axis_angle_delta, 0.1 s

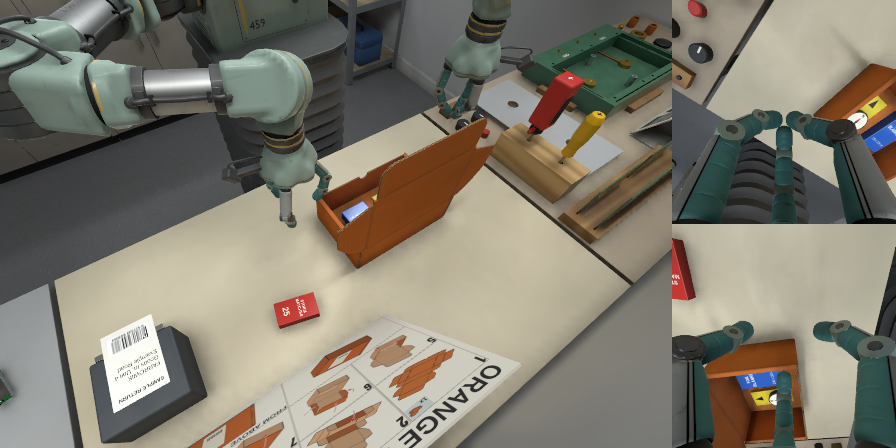R 462 -166 108, 0 0 -100, -78 62 0, 68, tips 0 -42 146, 36 21 146, -36 21 146. L 463 220 155, 0 0 -100, 94 -33 0, 6, tips 0 11 147, 9 -5 147, -9 -5 147. Base. Camera 800 -301 578, -46 30 -84, 55 84 1

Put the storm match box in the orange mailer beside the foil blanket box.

right position: 5.1 -4.3 -0.3; rotation: -0.01 0.02 -1.00 3.2; gripper: 7.0; thumb: 0.0 0.0 0.0; index: 0.1 0.1 0.0; middle: 0.0 0.0 0.0
left position: 0.0 0.0 0.0; gripper: 0.6; thumb: 0.0 0.0 0.0; index: -0.1 0.0 0.0; middle: 0.1 0.0 0.0
base: 0.0 0.0 0.0
